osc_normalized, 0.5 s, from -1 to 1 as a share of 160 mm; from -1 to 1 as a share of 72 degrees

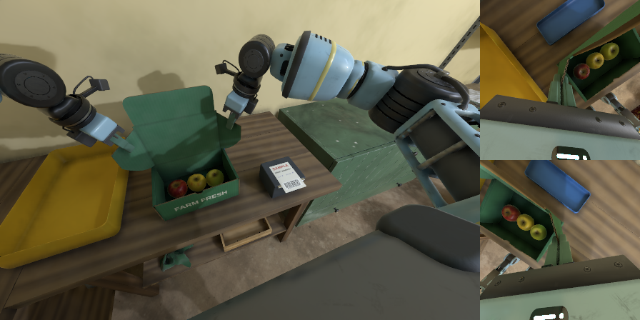R 616 -151 216, 26 26 -93, 74 -67 2, 2. L 612 148 213, 25 -24 -94, -74 -67 -2, 2. Base. Head -20 46. Camera 193 -28 503, 65 -24 -72, -34 -94 0

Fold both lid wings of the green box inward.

[-0.089, 0.082, -0.006, 0.011, -0.031, -0.287, 0.94, -0.083, -0.074, -0.010, -0.012, -0.040, 0.283, 0.94, 0.000, 0.000, 0.000, 0.000, 0.000]
